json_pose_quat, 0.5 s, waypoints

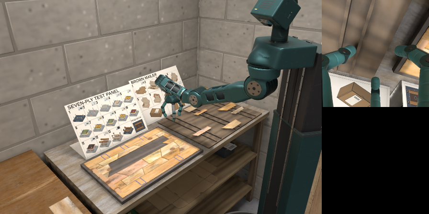R 359 -480 80, 0 5 -100, 90 44 2, 79, tips 0 -48 153, 41 24 152, -42 24 153. Base. Camera 626 986 867, -12 -89 -44, -99 15 -3
{"arm": {"position": [0.359, -0.480, 0.080], "rotation": [0.015, -0.530, -0.848, -0.021], "gripper": 0.079, "thumb": [0.000, -0.048, 0.153], "index": [0.041, 0.024, 0.152], "middle": [-0.042, 0.024, 0.153]}, "base": [0.000, 0.000, 0.000]}

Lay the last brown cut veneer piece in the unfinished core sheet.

{"arm": {"position": [0.357, -0.480, 0.080], "rotation": [0.014, -0.530, -0.848, -0.022], "index": [0.041, 0.023, 0.152], "middle": [-0.041, 0.024, 0.153]}, "base": [0.000, 0.000, -0.285]}
